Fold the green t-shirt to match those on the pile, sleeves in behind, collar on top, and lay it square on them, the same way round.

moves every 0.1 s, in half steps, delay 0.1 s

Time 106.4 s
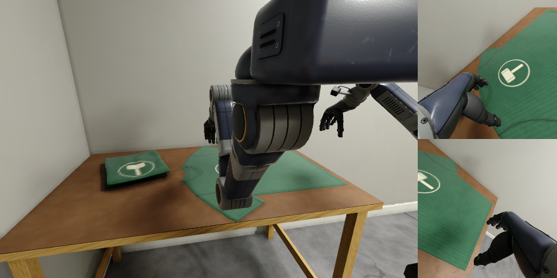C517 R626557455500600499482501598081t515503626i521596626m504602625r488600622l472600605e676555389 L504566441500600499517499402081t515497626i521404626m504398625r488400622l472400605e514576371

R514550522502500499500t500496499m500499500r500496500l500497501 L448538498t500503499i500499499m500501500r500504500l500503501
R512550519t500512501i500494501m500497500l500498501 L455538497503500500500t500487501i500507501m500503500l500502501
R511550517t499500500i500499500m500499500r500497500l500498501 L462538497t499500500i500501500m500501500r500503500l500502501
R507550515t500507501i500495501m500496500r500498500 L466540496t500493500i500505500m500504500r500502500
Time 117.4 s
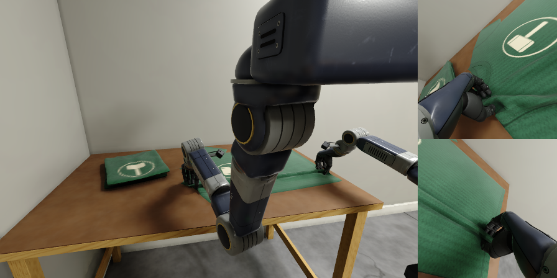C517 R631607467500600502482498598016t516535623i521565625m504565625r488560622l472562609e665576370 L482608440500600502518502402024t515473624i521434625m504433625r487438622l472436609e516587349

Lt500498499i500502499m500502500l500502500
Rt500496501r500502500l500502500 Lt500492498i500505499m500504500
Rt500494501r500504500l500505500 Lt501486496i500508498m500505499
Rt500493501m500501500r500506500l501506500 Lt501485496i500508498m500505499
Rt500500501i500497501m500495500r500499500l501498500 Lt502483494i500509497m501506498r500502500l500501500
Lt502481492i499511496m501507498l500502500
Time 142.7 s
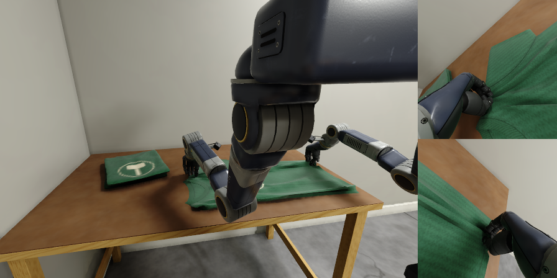C517 R627607488500600503482497598000t516545621i518558626m504553624r487550622l473551609e655572388 L480607461500600502518502402000t517456622i523443626m504445626r487451622l472449609e516579368

R502494496497500500500t503523489 L499494496t502476488m501510495l500501500
R502486496 L501486494497500500500
R502478493i503478491 L501478492i497520492
R503472490498500501500m501492497r500499500l500499500 L500472490
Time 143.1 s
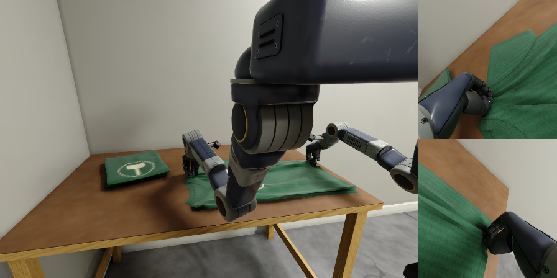C517 R627605487500600501482499598000t516545622i517559626m504553624r487549622l473551609e656571388 L480605460500600501518501402000t517455622i521442626m504446626r487451622l472449609e515578368

R504468489t503523488 L499470488m500510495r500501499
R503468488499500498500 L500470487499500498500t503475487i501521491l500501500
R503468488m500492496 L500468487
R503466485i503477491e512492503 L500466484
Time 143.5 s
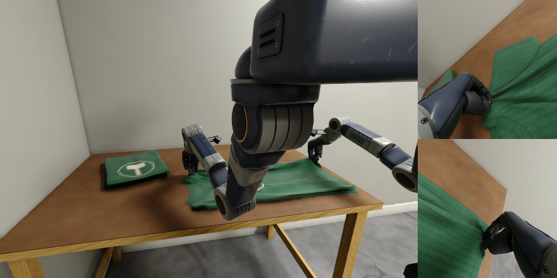C517 R628598485500600500482500598000t517545622i517559626m504553625r487548622l473550609e657570389 L481598458500600500518500402000t516456622i518442626m503447625r487452621l472450609e515578369

R504464479 L502464480
R504460476t502524488 L504462476
R505458474r500499500l500499500 L505458474
R506456472 L503456472
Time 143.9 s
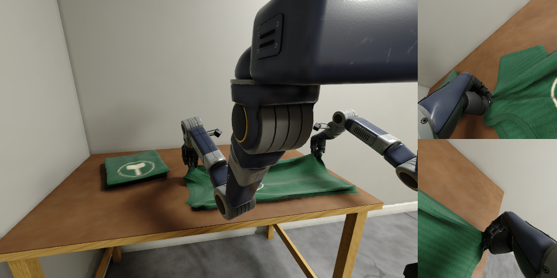C517 R629590480500600500482500598000t518546622i518559627m503551625r487548622l473550609e659570388 L482590453500600500518500402000t516456622i518442626m503447625r487452621l472450609e515578369

R505454471i501476490m501493496 L504454469
R504462476 L503462475
R502480486t501524487 L502482486
Rm501493497 L499496496
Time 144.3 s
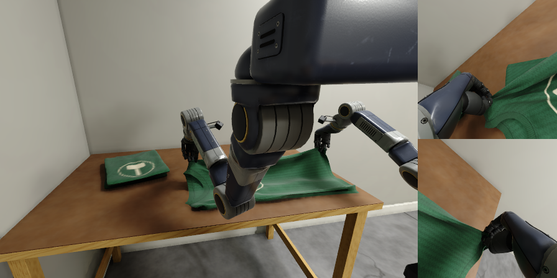C517 R630583476500600500482500598000t519546622i521559627m503550624r487547622l473549609e661569387 L482583449500600501518501402000t516456622i518442626m503447625r487452621l472450609e515578369

hold
hold
hold
hold
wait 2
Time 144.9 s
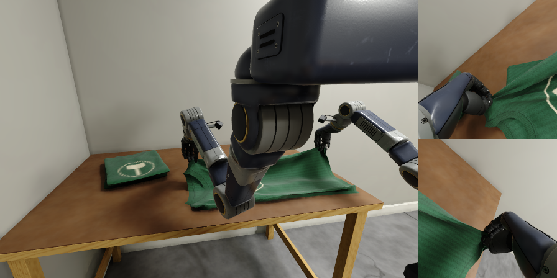C517 R629583476500600500482500598000t519546622i522559627m504550624r487547622l473549609e661569387 L482583449500600500518500402000t516456622i518442626m503447625r487452621l472450609e515578369

hold
hold
R500496497
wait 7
R500482484 L500480484
R503462472 L503462472
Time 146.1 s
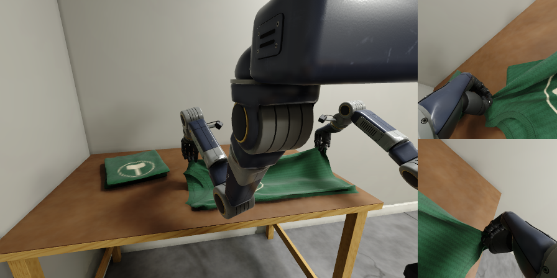C517 R630582475500600500482500598000t519546622i522559627m504550624r487547622l473549609e661569387 L482583448501600500518500402000t516456622i518442626m503447625r487452621l472450609e515578369

R506454465 L506454465
R507458464 L507456464
R507460464e514490499 L506460465
R506460465e516490500 L506462465
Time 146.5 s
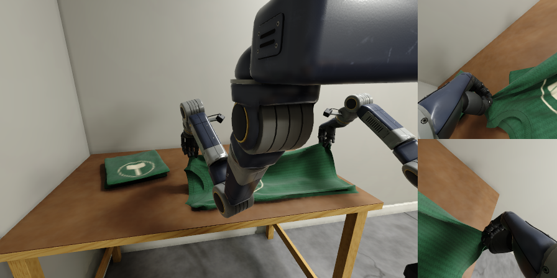C517 R631573468500600500482500598000t519546622i522559627m504550624r487547622l473549609e664568386 L484573441500600501518501402000t516456622i518442626m503447625r487452621l472450609e514577370

R504462464e513492500 L506462462
R506462462 L506462462
R506462459500500500500 L506462459
R508464458 L506464459500500500500
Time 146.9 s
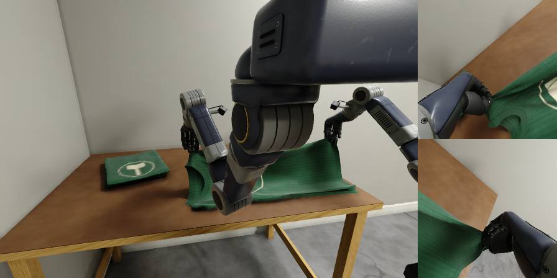C517 R632565461500600501482500598000t519546622i522559627m504550624r487547622l473549609e666567386 L485565434500600501518501402000t516456622i518442626m503447625r487452621l472450609e513576372

R506468462501500502500 L506470462501500502500
R504472466 L503470468504500502500e471498495
R505476468503500500500 L502470470e420500469
R505476468 L504474469503500500500e383494444
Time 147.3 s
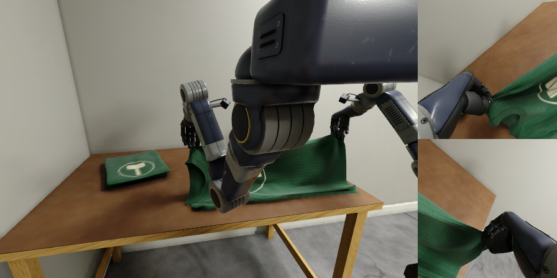C517 R633559453500600502482498598000t519546622i522559627m504550624r487547622l473549609e668566385 L486558426499600503518503402000t516456622i518442626m503447625r487452621l472450609e504575369

R504476466503500500500 L504482464e392488440
R504476464503500500500e513494495 L506482462e417484448
R508476461503500500500e524486489 L509478460503502498500e429478454
R509476460503500500500e533482484 L509476460e436476456
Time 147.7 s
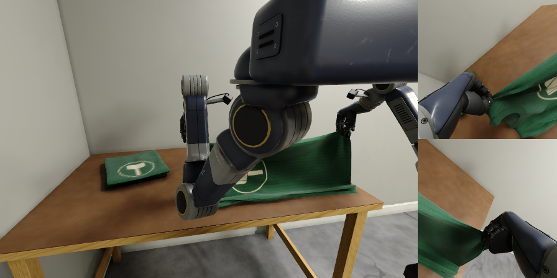C517 R635554446499600505482495598000t519546622i522559627m504550624r487547622l473549609e671565382 L487554419498600504518504402000t516456622i518442626m503447625r487452621l472450609e485572358

R509478460503500500500e535480483 L508478458504500499500e444476460
R508480461503500500500e535480480 L508480461m502509496e453478463
R505482461e533480477 L506482462503500500500e460478465
R506484462501500502500e532480475 L506484462e467480467
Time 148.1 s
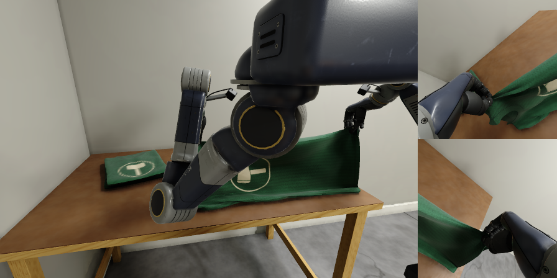C517 R636549438499600507483493598000t519546622i522559627m504550624r487547622l473549609e678561378 L489549411498600507518507402000t516456622i518442626m504447625r487452621l472450609e474567349

R507486464503500500500e532482473 L507486464502500499500m500510495r500501500e472484471
R505490471503500500500e527484476 L505490471502500499500e479488476
R502494483 L502494483e489494486
Le496498498
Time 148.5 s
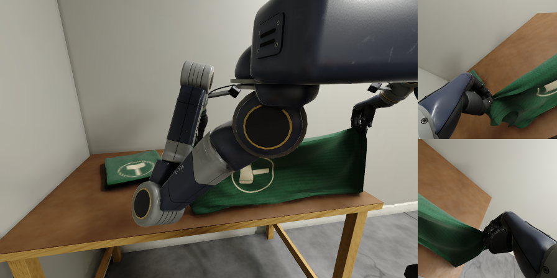C517 R637547431499600509483491598000t519546622i522559627m504550624r487547622l473549609e684558373 L490547404498600508518509402000t516456622i518442626m503448625r487453621l472450609e470564344

hold
hold
hold
hold
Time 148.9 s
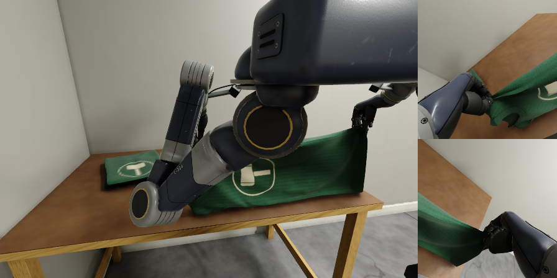C517 R637547431499600509483491598000t519546622i522559627m504550624r487547622l473549609e684558373 L490547404499600508518508402000t516456622i518442626m503448625r487453621l472450609e469564344

hold
hold
hold
hold
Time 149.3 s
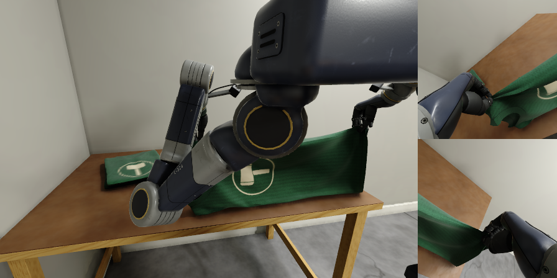C517 R637547431499600509483491598000t519546622i522559627m504550624r487547622l473549609e684558373 L490547404499600508518508402000t516456622i518442626m503448625r487453621l472450609e470564344

hold
hold
hold
hold
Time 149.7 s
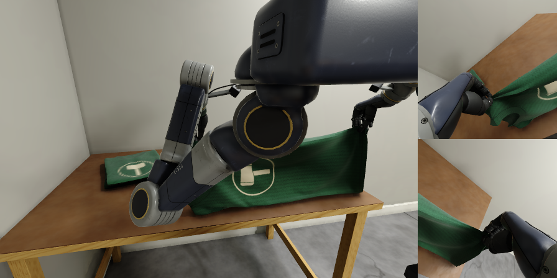C517 R637547431499600509483491598000t519546622i522559627m504550624r487547622l473549609e683558373 L490547404499600508518508402000t516456622i518442626m503448625r487453621l472450609e470564344

hold
hold
hold
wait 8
R501502507498500501500e504492502 L498502507e496496498
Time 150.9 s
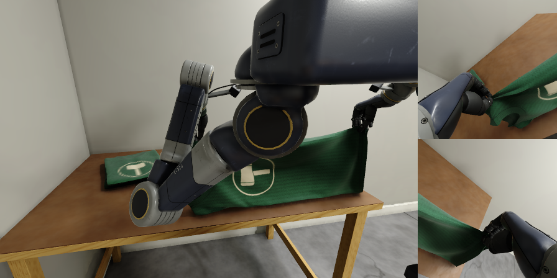C517 R637547431499600509483491598000t519546622i522559627m504550624r487547622l473549609e683558373 L490547404499600508518508402000t516456622i518442626m503448625r487453621l472450609e470564344

R498504517497500500500e509484505 L497504515497500500500e490490497
R496508521496500498500e509482505 L496508521e489488499
R496510521496500498500e508484507 L496510521497500500500e490490497
R496512521496500501500e502490509 L496512521494500499500e486486495
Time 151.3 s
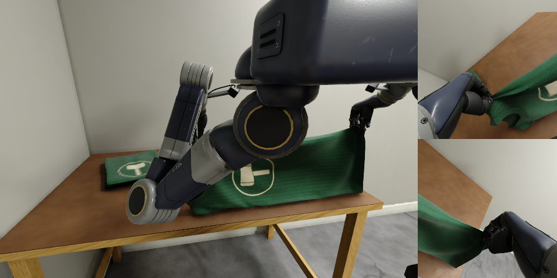C517 R637548435499600506483494598000t519546622i522559627m504550624r487547622l473549609e685554374 L490548408499600506518506402000t516456622i518442626m503448625r487453621l472450609e467562344

R494512522496500501500 L494512522494500499500e481480492
R496516524496500498500 L494516525496500498500e481480489
R495520526496500498500 L494520525496500498500e485482491
R495526529494500499500 L494526528494500499500e493490501
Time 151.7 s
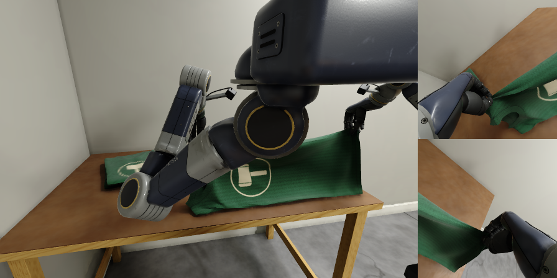C517 R636552440500600502482498598000t519546622i522559627m504550624r487547622l473549609e685554377 L488552413500600502518502402000t516456622i518442626m503448625r487453621l472450609e464558342

R495530529493500498500 L495530529494500499500
R495532532493500498500 L496534531493500498500
R495536532493500501500 L495536532493500498500
R495538532493500501500 L493538533493500501500
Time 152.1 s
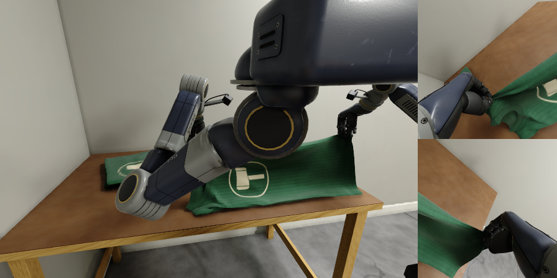C517 R634559447501600496482504598000t519546622i522559627m504550624r487547622l473549609e682555380 L487559420501600496518496402000t516456622i518442626m503448625r487453621l472450609e465558344

R495540532493500498500 L493538533493500501500
R495540532493500498500 L495540532493500498500
R495540532493500498500 L495540532493500498500
R495538532493500498500 L495538532494500499500
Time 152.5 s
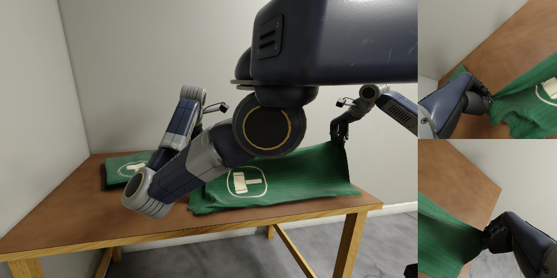C517 R633568455502599490482510598000t519546622i522559627m504550624r487547622l473549609e679556384 L486568428502599490518490402000t516456622i518442626m503448625r487453621l472450609e467560348

R493536531494500499500 L493536531494500499500
R495536532494500499500 L493536531492500499500e502494519
R495536532493500498500 L495536532492500499500
R493536531493500498500 L493536531494500499500e513502523
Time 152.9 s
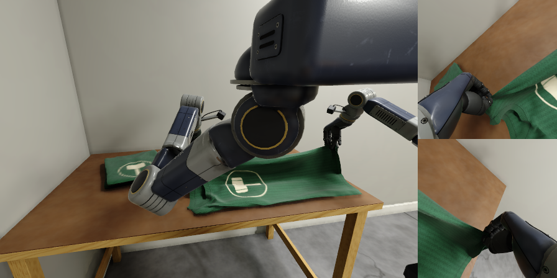C517 R632577462503599484482516597000t519546622i522559627m504550624r487547622l473549609e676556388 L485577435503599484517484403000t516456622i518442626m503448625r487453621l472450609e468559352

R493538531494500499500 L495538532494500499500t503474487e517506525
R495538532494500499500 L495538532494500499500
R496538531493500498500 L493538531494500499500
R495536529493500498500 L493536531494500499500i502522491
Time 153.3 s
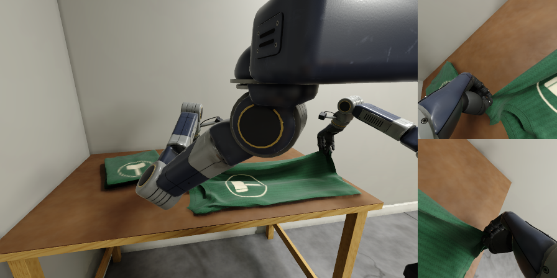C517 R631585469504598479482522596000t519546622i522559627m504550624r487547622l473549609e672555393 L483585442504598479517478404000t516455622i518442626m503448625r487453621l472450609e471559358

R495534529494500499500 L495534529494498499500
R495532529494502499500 L494532528494498499500
R495530526496502498500 L495532526494500499500l500501500
R496526524497500500500 L496528524496500498500
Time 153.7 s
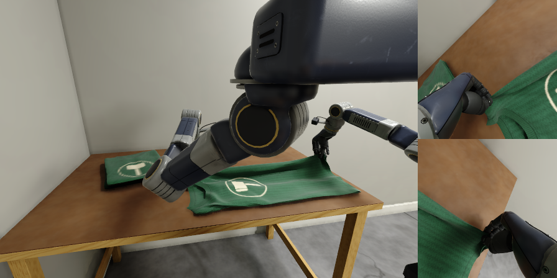C517 R629593476505596473483527595000t519546622i522559627m504550624r487547622l473549609e667554398 L482593449505596473517473405000t516455623i516442626m503448625r487453621l472450609e473558364

R496524521497500500500 L494524522497500500500
R495520519497500500500 L495520519497500500500
R496518518497500500500 L496518518497500500500
R498518517497500500500 L498516517497500500500
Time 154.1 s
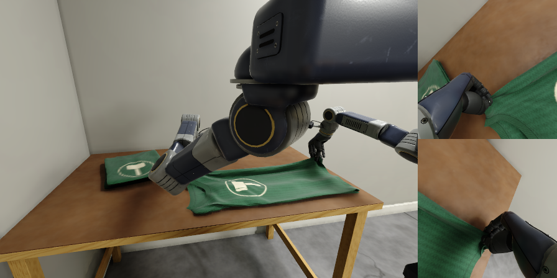C517 R628599481505595470483530594000t519546622i522559627m504550624r487547622l473549609e663553402 L481599454506595470517470406000t516455623i516442626m503448625r487453621l472451609e475556368

R498516517497500500500 L498516517497500500500
R497514515 L497516515
R497512515499500498500 L498514514497500500500
R497512512 L498512514
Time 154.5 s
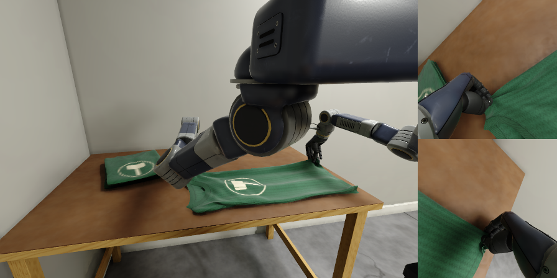C517 R628603485505595468483532593000t519546622i522559627m504550624r487547622l473549609e659551405 L480603458506595468517467407000t516455623i516442626m503448625r487453621l472451609e477554373

R499510511499500498500 L497510512
R497510510 L497508510498500501500
R499506508 L498506507
R498502504500500500500 L500502503
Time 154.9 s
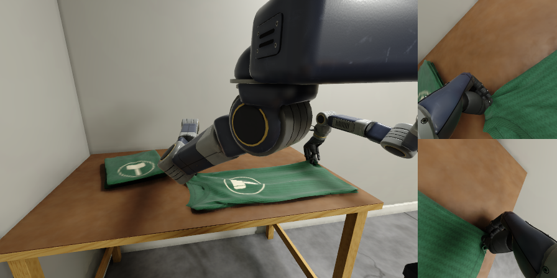C517 R627605488506594467484534593000t519546622i522559627m504550624r487547622l473549609e656550407 L480605461506594466517466408000t516455623i516442626m503448625r487453621l472451609e479553376

R500500500 L500500500
hold
hold
hold
hold
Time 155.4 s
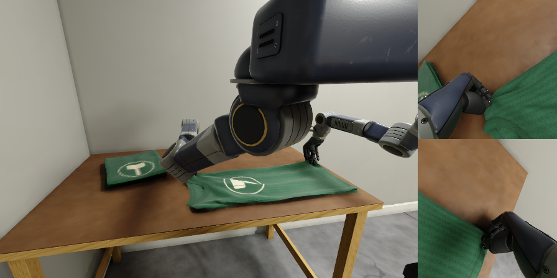C517 R627605488506594467484534593000t519546622i522559627m504550624r487547622l473549609e656550408 L480605461506594466517466407000t516455623i516442626m503448625r487453621l472451609e479552376

R500498500t500521489i498478491m501495497 Lt503477488i504521492m502508496r500499500l500499500
Rt498510496i499486495m501500499r500505500l499505500 L500498500t501489495i504514495m502502498r500495501l500495500
R498496501t496493501i499498498m500508501r500512500l499511500 L501498502502500499500t498506501i501501498m501493500r500493500l499489500
R498496501503500500500t496490502i500499498r500509500 L501496502504500499500t494508502i496500499r500493500l500492500
R498496501504500502500t495483502i499505498m500513501r500511500l500510500 L501496502t496515502i498493499m500488501r500490500l501491500
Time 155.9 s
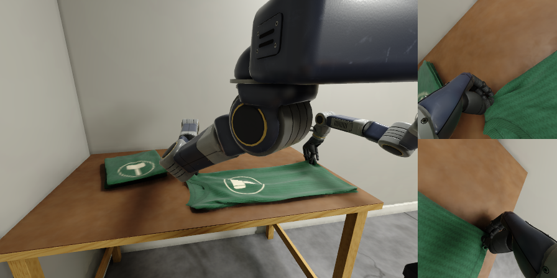C517 R627605489506594467484534593000t518543623i521558626m504554625r487555622l472556609e656550408 L480605462506594467517467407000t517458623i522443626m504445625r487447621l472444609e479553376

R500496500504500502500t497488502i500504500m500506501r500504500l501505500 L500496503504500502500t498510501i499495500m500495501l501494500
R500496503506500501500t499490500i500508500m500508500r500508500l500508500 L500496503506500501500t499510500i499491500m500492500r500491500l500492500
R500496503506500501500t500497500i500504500m500503500r500505500l501505500 L500496503506500501500t500502500i500497500m500498500r500495500
R498496501t501496500i500506500m500506500r500507500l500507500 L500494503506500501500t501505500i500494500m500494500r500492500l500492500
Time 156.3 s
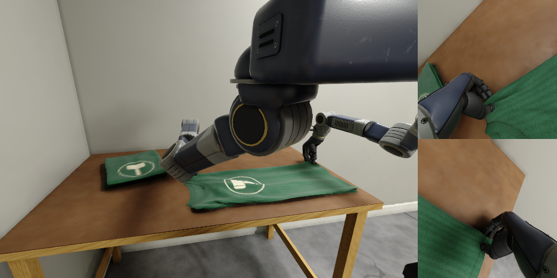C517 R627605490505595471483530594021t514528624i521564625m504564625r487564622l472566609e656550407 L480605463506595470517470406020t514471624i521436625m504436625r487437621l472435609e479553375

R498494504506500501500 L500494503506500501500t501502500i500497500m500497500r500496500l500496500
R498492507508500501500t500495500i500506500m500505500r500506500l500506500 L499492506506500501500t500506500i500494500m500494500r500493500l500493500
R498490507508500501500t500497500i500503500r500503500l500503500 L501490507507500502500t500503500i500498500m500498500r500498500l500497500
R498486507507500502500t500495500i500505500m500505500r500505500l500505500 L499486508510500503500t500506500i500495500m500494500r500494500l500494500e493494501
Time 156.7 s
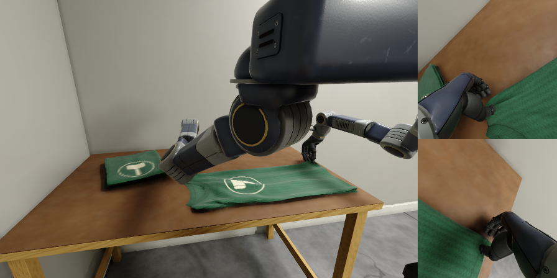C517 R626604492505597475483526595031t515524624i521570625m504570625r487570622l472572609e657551407 L479604465505597474517474405029t515475625i521430625m504431625r487430622l472428609e478554375

R499482508510500503500m500503500 L499484508510500503500t500503500i500497500m500497500r500497500l500497500
R498480507511500501500t500495500i500505500m500505500r500505500l500505500 L498478507510500503500t500506500i500494500m500494500r500495500l500495500
R500480503508500501500i500503500m500503500 L500478503508500501500t500503500i500497500m500498500l500498500
R502476499508500501500t500496500i500504500m500504500r500504500l500504500 L502478499510500500500t500505500i500495500m500495500r500495500l500496500
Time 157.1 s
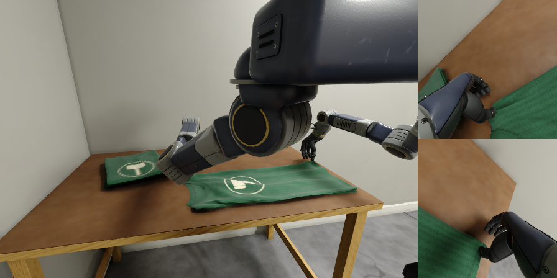C517 R626600494504598482483519597041t515519624i521575625m504575626r487575622l472578610e658551406 L479600467503598481517481403040t515481625i521425625m504425625r487425622l472423609e477553373

R502474496510500503500t500497500m500503500 L502474496511500501500i500497500m500497500r500497500
R499472493510500503500t500496500i500504500m500504500r500504500l500504500e517500492 L499470493510500503500t500505500i500496500m500496500r500496500l500495500
R501468492508500501500 L501468492508500501500
R503464490508500501500t500496500i500504500m500504500r500504500l500504500 L501466492508500501500t500504500i500496500m500496500r500496500l500496500
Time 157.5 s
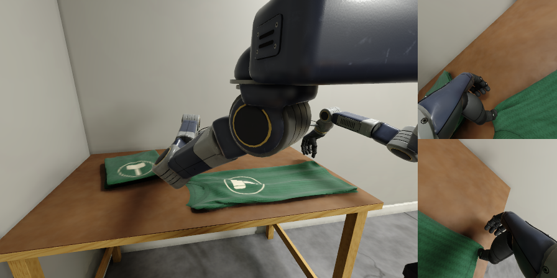C517 R626594494502599489482512598049t515515624i521579625m504579626r487580622l472582610e662552403 L479594467502599489518488402049t515485625i521421625m504421626r487421622l472418609e475555370

R501462489510500503500t500496500 L501464489508500501500
R502460486510500503500t500496500i500503500m500503500r500503500l500503500 L502460486508500501500t500504500i500496500m500496500r500496500l500497500
R502458483508500501500t500497500i500503500m500503500r500503500l501502500 L503458485508500501500i500497500m500497500l501497500
R504456482508500501500t501497500i500503500m500503500r500503500l501503500 L502456480508500501500t500503500i500497500m500497500r500497500
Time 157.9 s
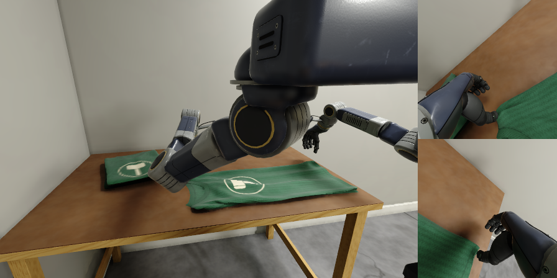C517 R626586492501600496482504598057t514511624i521583625m504583626r487583622l472586610e666553400 L479586465501600496518495402057t515489625i521417625m504417625r487416622l472414609e473556366

R504456482507500502500 L504456479508500501500l500498500
R502472486504500502500 L503472488e491494492
Rl500501500 L501490494
Rl499502499
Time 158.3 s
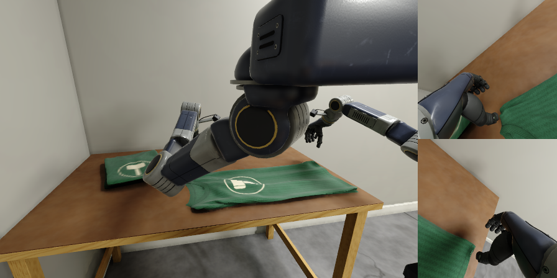C517 R627579489500600500483500598062t515508624i521585625m504585626r487586622l473589609e668553398 L480579462500600500518500402061t514491625i521415625m504415625r487414622l472411609e471555364

hold
hold
hold
Rl500502499 B499499502
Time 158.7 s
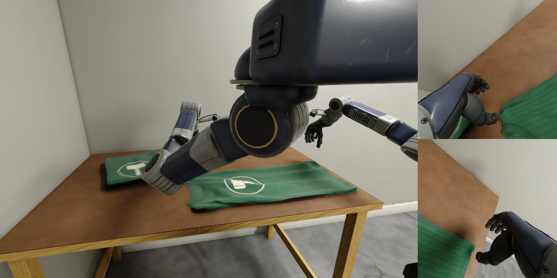C517 R627579489500600500482500598062t515508624i521585625m504585626r487586622l473587610e668553398 L480579462500600500518500402061t514491625i521415625m504415625r487414622l472411609e471555364

B498496509
B496492518
L503498498 B494488528
R503498498 L503498498501500502500 B493484537
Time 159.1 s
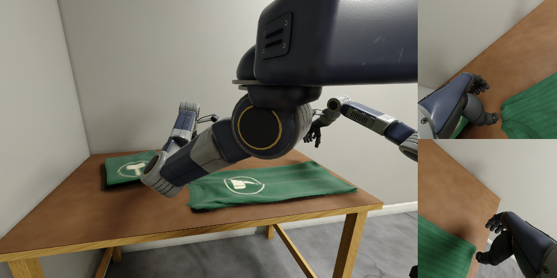C517 R622579490500600500479500598062t515508624i521585625m504585626r487586622l473586610e667553402 L477579458501600500522500402061t514491625i521415625m504415625r487414622l472411609e472555357

B491481546
B489477554
B488474561
B488471566
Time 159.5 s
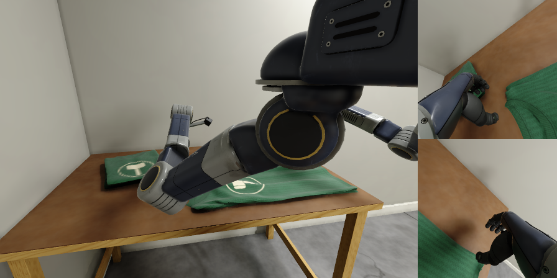C517 R606579493500600500464500593062t515508624i521585625m504585626r487586622l473586610e663553412 L467579439500600500536500407061t514491625i521415625m504415625r487414622l472411609e478555337

B487469571
L503498500 B486468575
B485467578
B485466580
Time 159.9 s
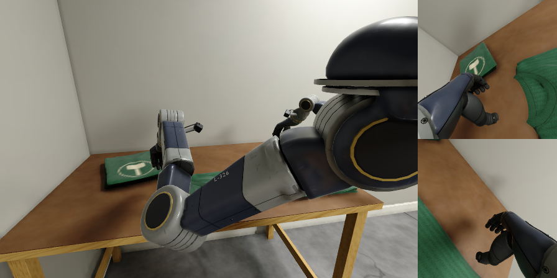C517 R582579492500600500445500583062t515508624i521585625m504585626r487586622l473586610e655553426 L458579408500600500556500417061t514491625i521415625m504415625r487414622l472411609e491555311

B485465580
B485466578
B486467576
B486469573
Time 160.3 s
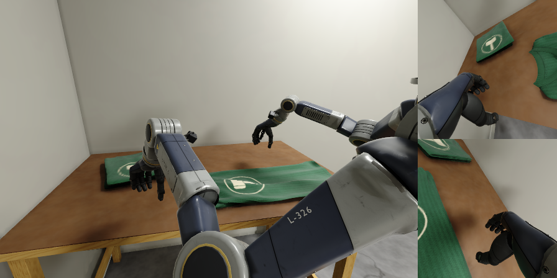C517 R557579484500600500426500568062t515508624i521585625m504585626r487586622l473586610e643553438 L456579373500600500574500433061t514491625i521415625m504415625r487414622l472411609e512555287

B487471569
B488473563
B489476556
B490479549
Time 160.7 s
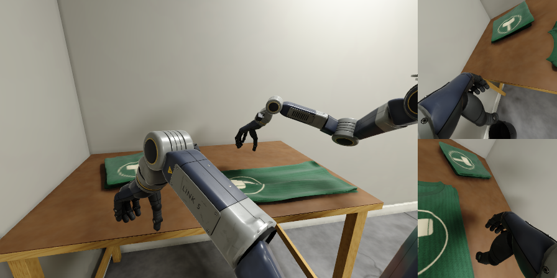C517 R537579473500600500414500551062t515508624i521585625m504585626r487586622l473586610e631553445 L461579344500600500586500449061t514491625i521415625m504415625r487414622l472411609e532555272

B492483541
B494486532
B495491522
B497495513
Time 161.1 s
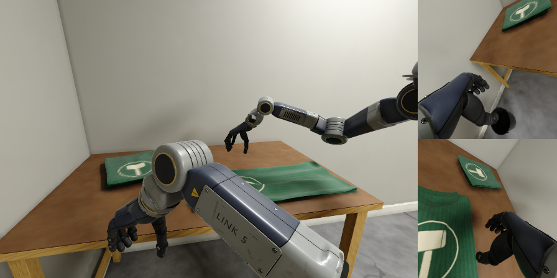C517 R527579466500600500409500541062t515508624i521585625m504585626r487586622l473586610e625553448 L467579329500600500591500459061t514491625i521415625m504415625r487414622l472411609e544555266

hold
hold
hold
hold
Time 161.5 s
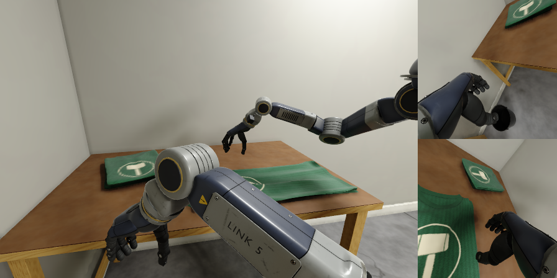C517 R526579464500600500408500539062t515508624i521585625m504585626r487586622l473586610e624553448 L467579327500600500592500461061t514491625i521415625m504415625r487414622l472411609e545555265

hold
R508498501500498500500t500499500i500501500m500501500r500501500l499501500 L517498509500498500500t501501500i500499500m500499500r500499500
R512498503500494500500l499504499 L532498518500496500500t501502500
R515500503500492500500i500501500 L541498526500496500500
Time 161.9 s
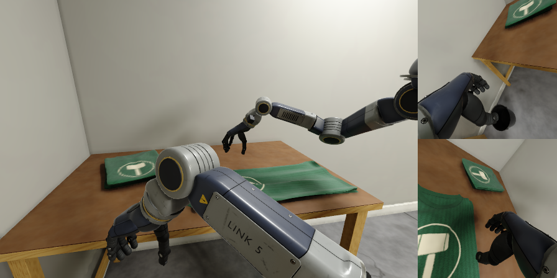C517 R526579465500600500408500538063t515508624i521585625m504586626r487586622l473586610e625553449 L469579328500600500592500462062t515492625i521414625m504414625r487414622l472411609e546557266

R515500503500494500500t500499500i500501500m500501500r500501500 L543498530500496500500i500499500m500499500r500499500l500499500
R515500503500494500500 L549500533500496500500t500501500
R515500503500492500500t500499500i500501500m500501500r500502500l500501500 L552500538500494500500i500499500m500499500r500499500
R515502503501492502500i500501500 L559500546500494500500e499508518
